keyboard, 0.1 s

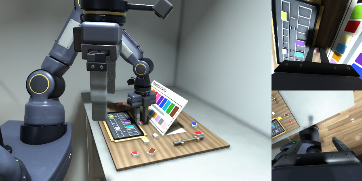R -47 118 317, 0 100 0, 1 0 -100, 110. L 35 375 750, 0 100 0, 88 0 48, 23. Base. Camera 406, 1 31 95, 100 -4 0

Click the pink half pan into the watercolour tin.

L> x23
